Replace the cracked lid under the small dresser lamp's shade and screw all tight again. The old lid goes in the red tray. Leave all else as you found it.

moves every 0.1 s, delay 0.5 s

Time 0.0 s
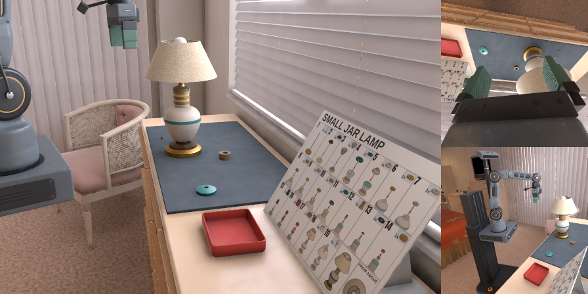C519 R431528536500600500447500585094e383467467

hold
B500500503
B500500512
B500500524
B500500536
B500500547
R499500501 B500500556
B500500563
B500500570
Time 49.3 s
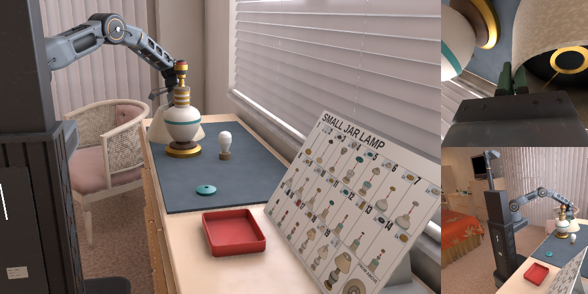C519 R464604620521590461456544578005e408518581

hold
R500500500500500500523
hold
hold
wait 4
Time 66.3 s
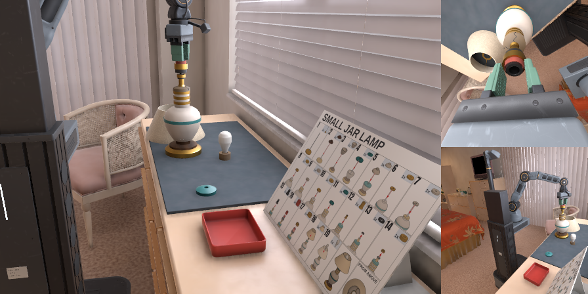C519 R467543584500600500446500416035e396476541

R500500500500560500500
R500500500499560500500
R500500500500561500500
R500500500500560500500
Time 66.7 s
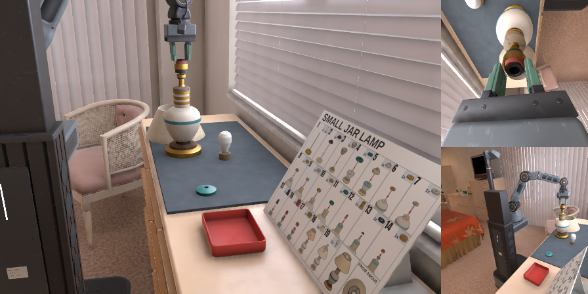C519 R467543584500600500401500490035e396476541

R500500500500559500500
R500500500500559500500
R500500500500560500500
R500499500500561500500
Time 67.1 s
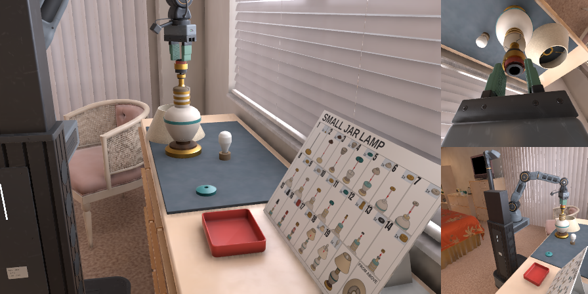C519 R467543584500600500430500572035e396476541

R500500500500560500500
R500500500500560500500
R500500500500560500500
R500500500500560500500
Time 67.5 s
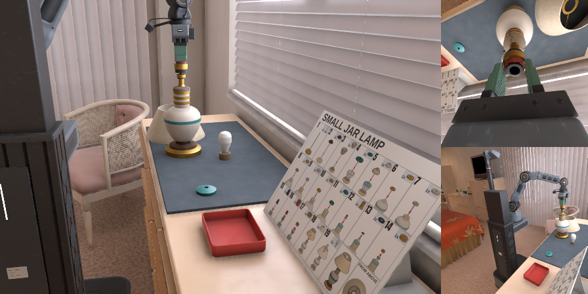C519 R467543584500600500513500599035e396476541

R500500500500560500500
R500500500500559500500
R500500500500560500500
R500500500500556500483
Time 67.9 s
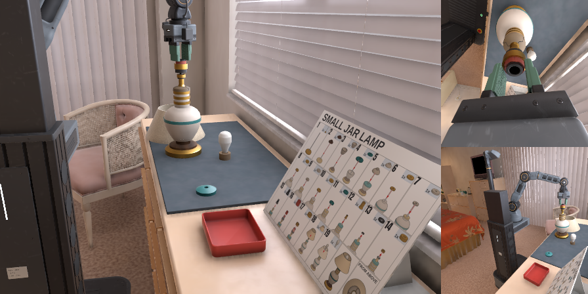C519 R467543584500600500586500552035e396476541

R500500500500535500500
R500500500500512500500
hold
hold
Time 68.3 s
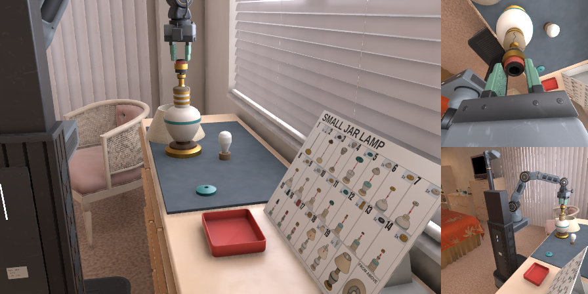C519 R467543584500600500594500465035e396476541

hold
R500500500500496500500
R500500500500475500500
R500499500500452500500
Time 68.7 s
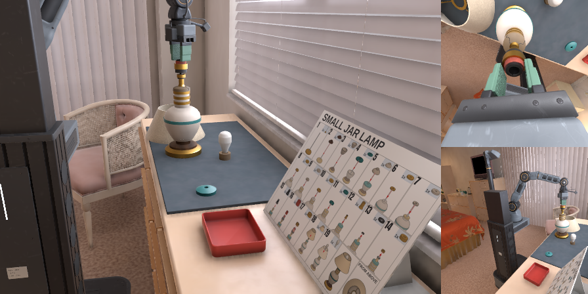C519 R467543584500600500571500429028e396476541

R500499500500442500500
R500499500500440500500
R500499500500440500500
R500499500500440500500
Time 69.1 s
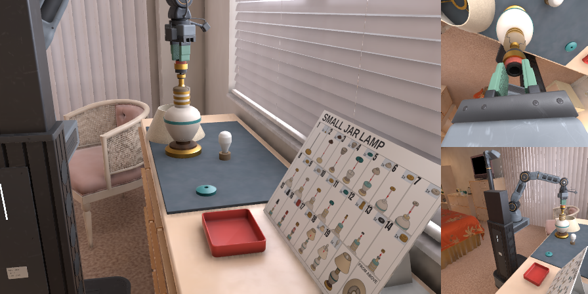C519 R467543584500600500576500434027e396476541

R500499500500440500500
R500499500500440500500
R500499500500440500500
R500499500500440500500
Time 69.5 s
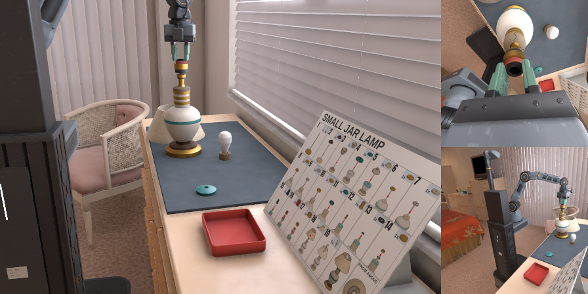C519 R467543584500600500600500503027e396476541

R500499500501440500500
R500499500500440500500
R500499500500440500500
R500499500500440500500
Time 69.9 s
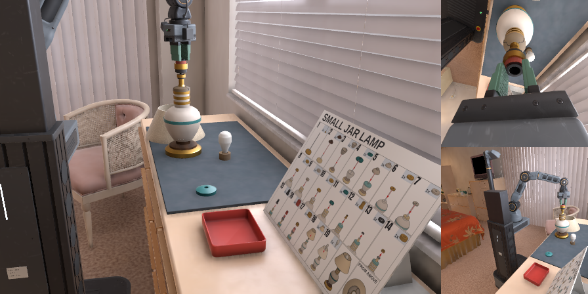C519 R467543584500600500550500586027e396476541

R500499500500440500500
R500499500500440500500
R500499500500440500500
R500499500500440500500
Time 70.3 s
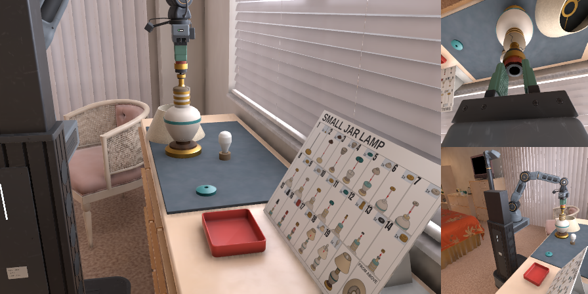C519 R467543584500600500464500593027e396476541

R500499500500440500500
R500499500500440500500
R500499500500440500500
R500499500500440500500
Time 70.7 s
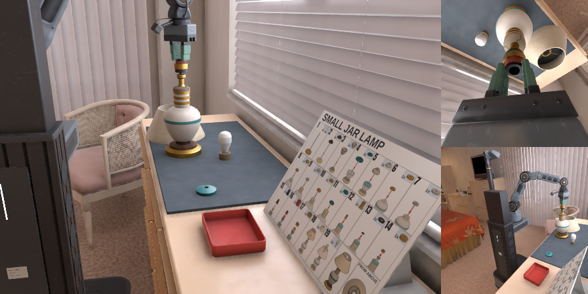C519 R467543584500600500404500530027e396476541

R500499500500440500500
R500499499500440500500
R500499499500440500500
R500499500500444500500
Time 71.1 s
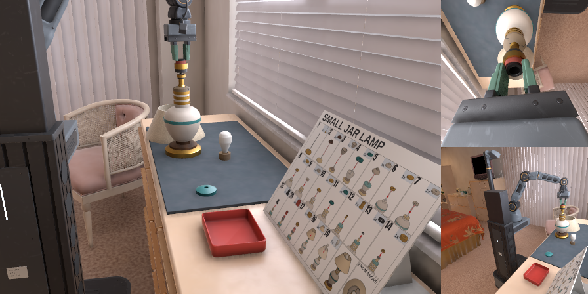C519 R467543584500600500417500444027e396476541

R500500500500464500500
hold
hold
R500500500500500500500
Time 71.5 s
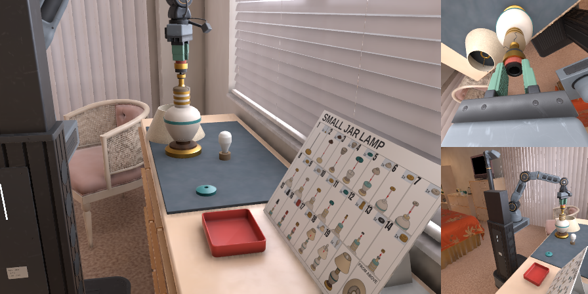C519 R467543584500600500492500400027e396476541

R500500500500500500510
R500500500500500500509
hold
hold
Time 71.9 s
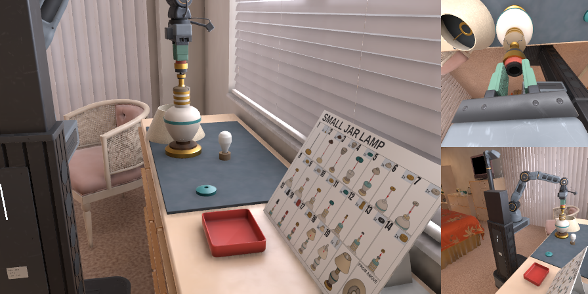C519 R467543584500600500535500406027e396476541

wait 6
R500499500500503500500
R500499500500521500500
R500500500500540500500
R500500500500549500500
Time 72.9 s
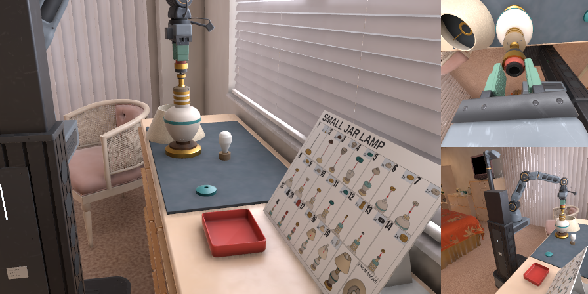C519 R467543584500600500535500406036e396476541

R500500500500551500500
R500500500500551500500
R500500500500550500500
R500500500500550500500
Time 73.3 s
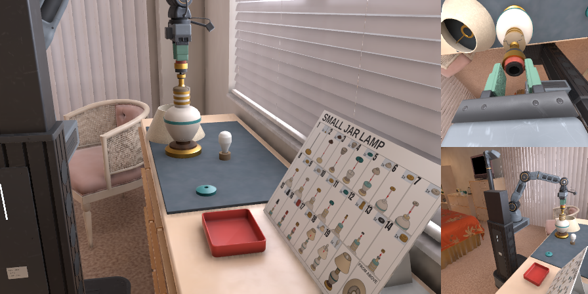C519 R467542584500600500514500401036e396476541

R500500500500551500500
R500500500500550500500
R500500500500550501500
R500500500500550501500
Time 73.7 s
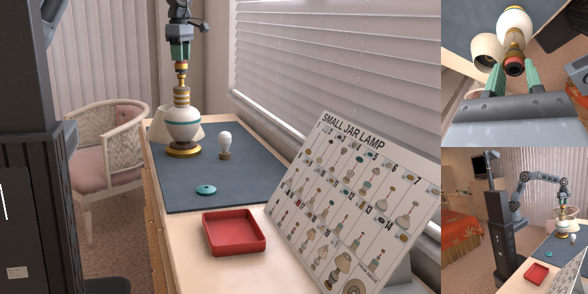C519 R467542584500600500443500418036e396476541

R500500500500547500500
R500500500500530500500
hold
hold
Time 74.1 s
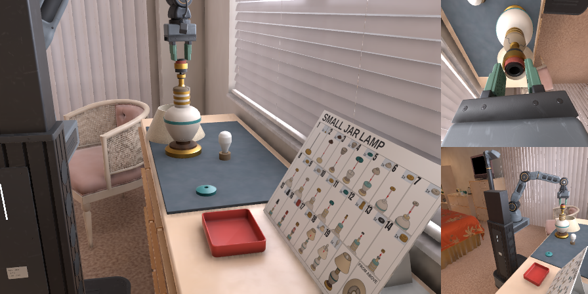C519 R467543584500600500402500480036e396476541

R500500500499500500482
hold
hold
hold
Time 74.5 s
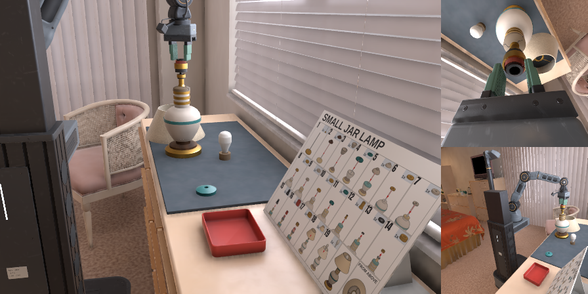C519 R467543584500600501406500534036e396476541

hold
hold
hold
hold
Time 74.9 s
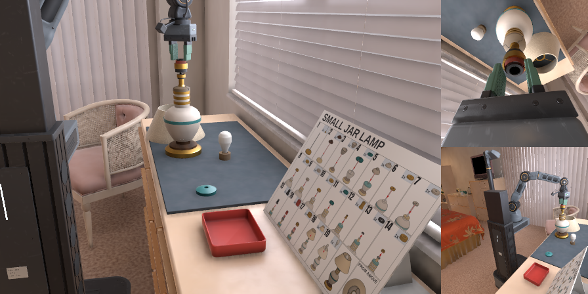C519 R467543584500600500406500534036e396476541

R500500500501496500500
R500499500501479500500
R500499500500460500500
R500499500500451500500
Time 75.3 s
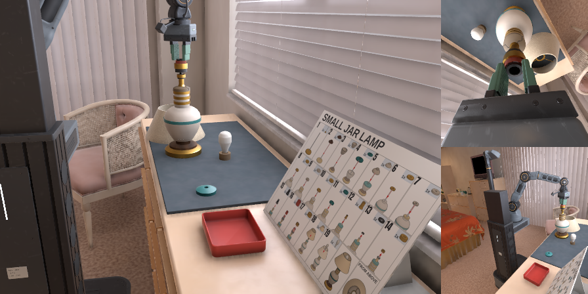C519 R467543584500600500406500534027e396476541

R500498500500450500500
R500498500500450500500
R500498500500450500500
R500498500500450500500
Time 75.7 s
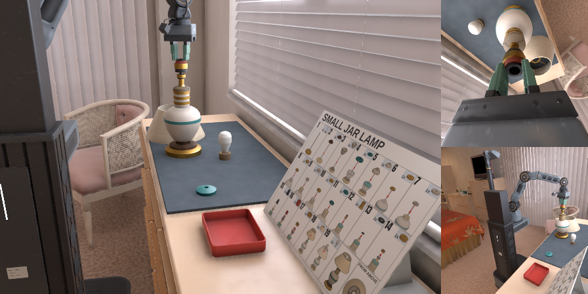C519 R467543584500600500400500504027e396476541

R500498500500450500500
R500497500500450500500
R500498500500449500500
R500499500500450500500
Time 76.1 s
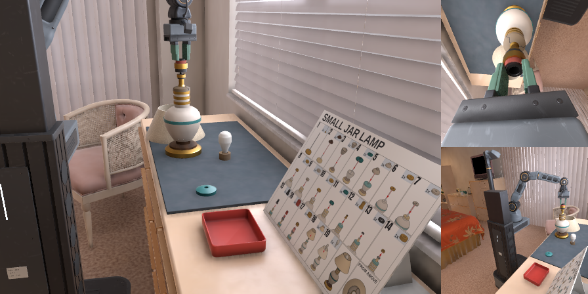C519 R467542584500600500424500434027e396476541

R500500499500454500500
R499500499500471500500
R499500500500489500500
hold
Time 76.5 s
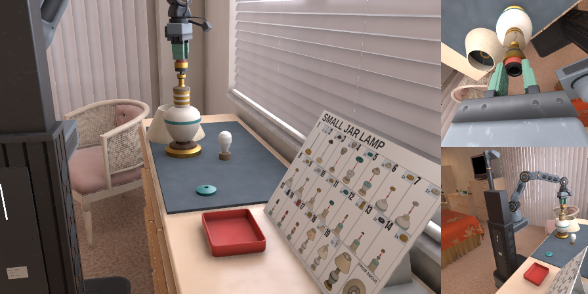C519 R467542584500600500491500400027e396476541

hold
R500493500
R500486500
R500486498500501500500
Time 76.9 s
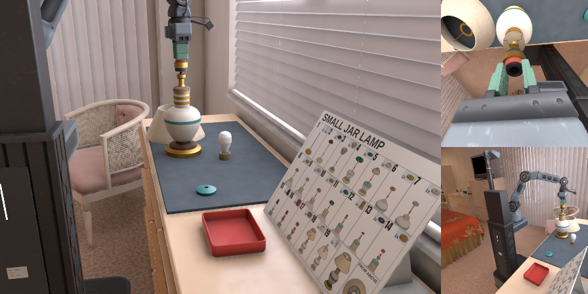C519 R467542584500600500534500406027e396476541

R500490495500503501500
R500496485500508501500
R500502475500514500500
R499508464500525500500
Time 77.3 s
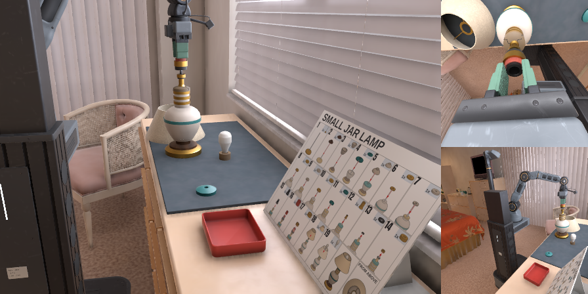C519 R467539584500600500535500406027e395475541

R499514457500536500500
R499521455500545500500
R499526458499550500500
R499531464499552500500
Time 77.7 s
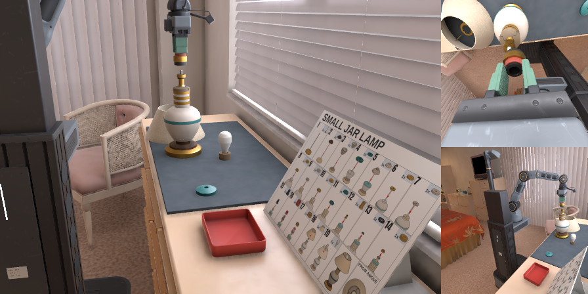C519 R467537577500600500523500403027e393474538

R500533471499552500500
R500536478499553500500
R500538484499554500500
R499540490500553500500
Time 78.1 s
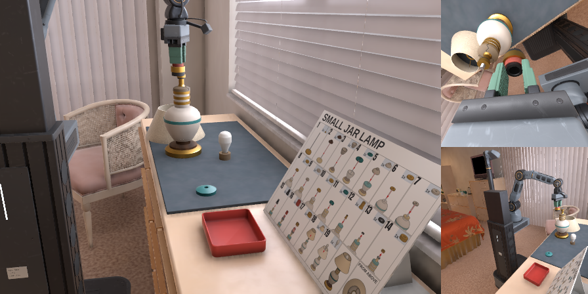C519 R466546559500600501461500408027e390472531

R499541493500553500500
R500542496500554500500
R500543498500553500500
R499546498500553500500
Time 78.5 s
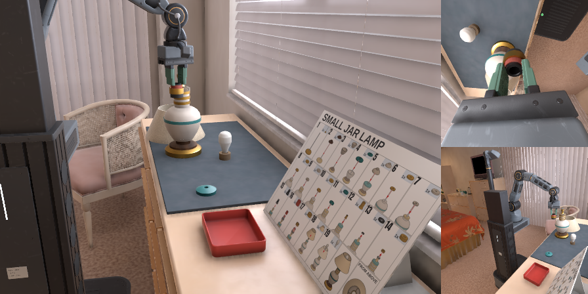C519 R466561549500600500407500464027e394473530

R499548495499553500500
R500548491499548500500
R500547488500542499500
R499541490500531499500
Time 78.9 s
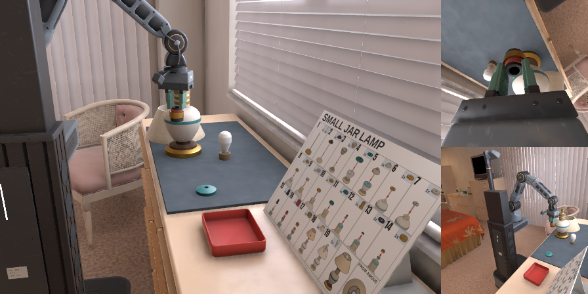C519 R466580547500600500409500542027e402477531

R499533494500521500500
R500524498500511500500
R500516499
R500508500
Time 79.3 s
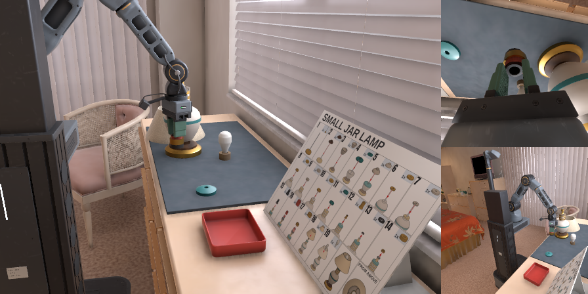C519 R466601543500600500459500591027e414485532

hold
hold
hold
R499500500
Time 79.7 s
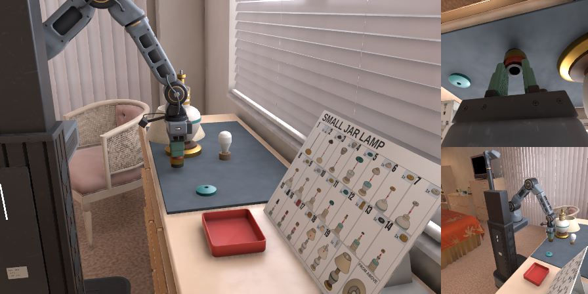C519 R466612542500600500478500598027e420492533

R500503500
R500504500
R500505500
R500505500
R500505500
R500500500
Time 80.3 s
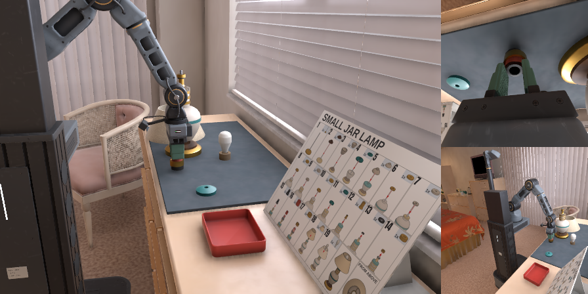C519 R466613542500600500478500597027e421492533

hold
hold
hold
hold
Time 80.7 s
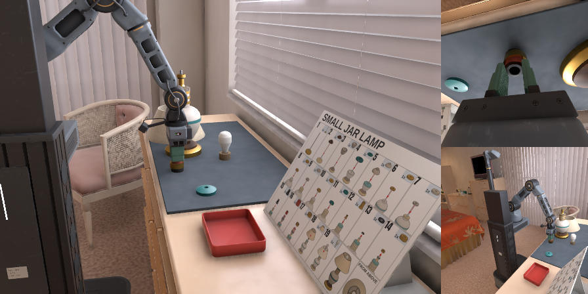C519 R466615542500600500478500597027e422493533

hold
R500500500500500500512
hold
hold
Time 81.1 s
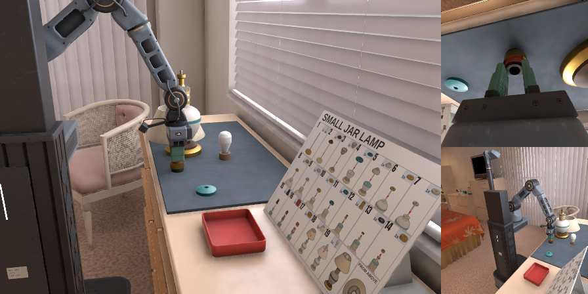C519 R466615542500600500478500597027e422493533

hold
hold
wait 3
R500493500
R500484500500502500500
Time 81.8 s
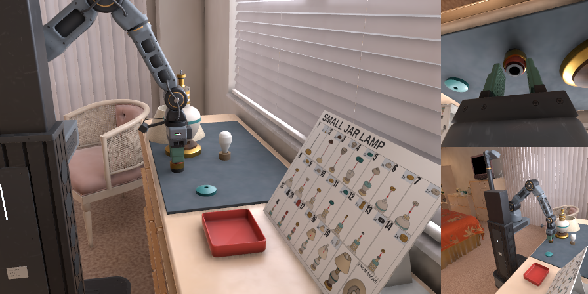C519 R466615542500600500478500597039e422493533

R500473503500509500500
R500463506500517500500
R499453511500529500500
R498446513500540500500
R496445511500547500500
R495447508500550501500
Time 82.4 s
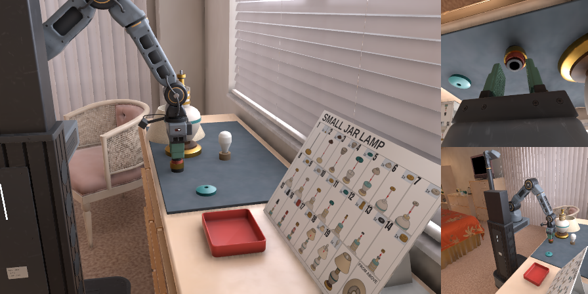C519 R466609542500600500483500599039e418489533

R495450507500552501500
R496451509500553500500
R497454513500552500500
R498455518500552501500
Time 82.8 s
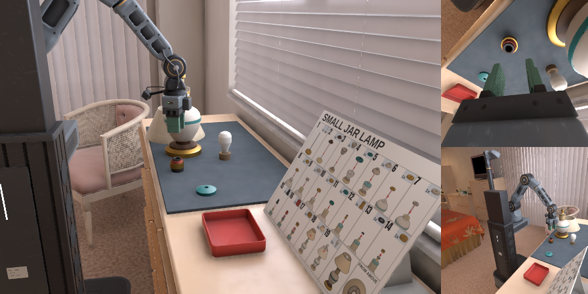C519 R465586547501600500537500593039e405479532

R500459526500552501500
R502463532500550500500
R504469539500547500500
R506476544500544500500
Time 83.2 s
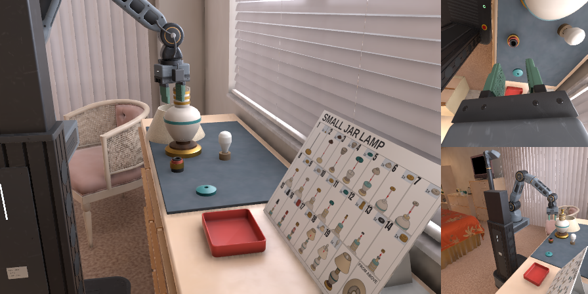C519 R463565551501600500592499540039e393472530

R507485543500535500500
R506492538500526500500
R505498530501517500500
R504502521501510500500
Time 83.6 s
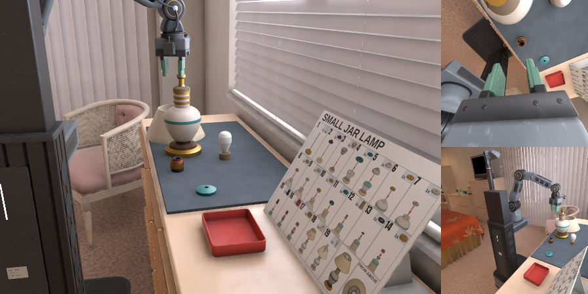C519 R464548564500600500594500467039e390472533

R502504512500505500500
R500505505500502500500
R500504501
hold
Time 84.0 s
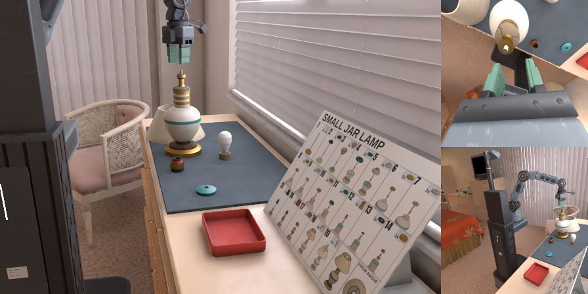C519 R466544580500600500573500432039e395475540

hold
hold
R500505500
R500512500
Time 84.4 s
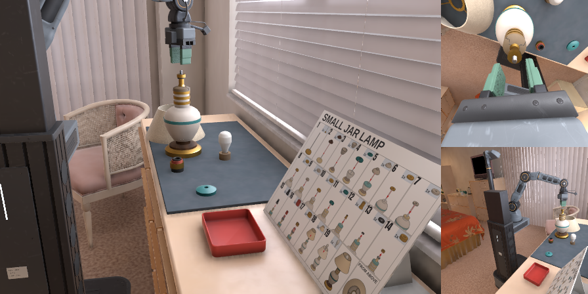C519 R467546584500600500569500428039e396476541

R500519500
R500521500
R500518500
R500513500
R500506500
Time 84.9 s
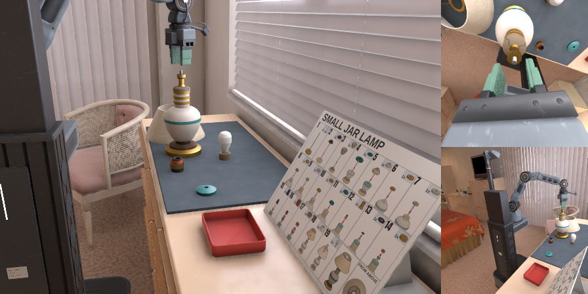C519 R467548584500600500570500428039e397477542

hold
hold
R500500500500500500480
R500500500
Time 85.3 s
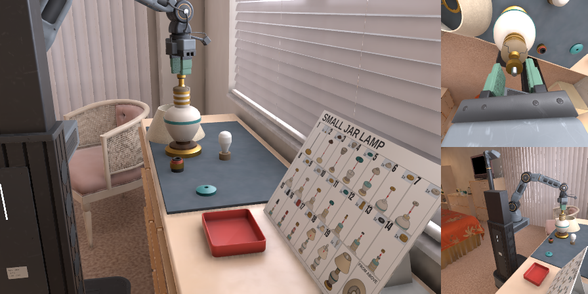C519 R467556584500600500570500428039e399478543

hold
hold
hold
hold
hold
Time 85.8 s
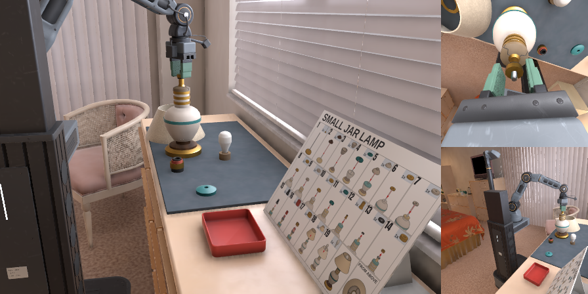C519 R467557584500600500570500428038e399478543

hold
R500499500500475500500
R500499500500450500500
R500500500500441500500
R500500500501440500500
R500500500501439500500
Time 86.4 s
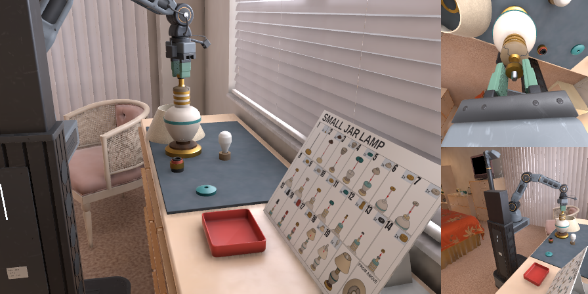C519 R467557584500600500570500428029e399478543

R500500500500439500500
R500500500500440500500
R500500500500441500500
R500500500500440500500
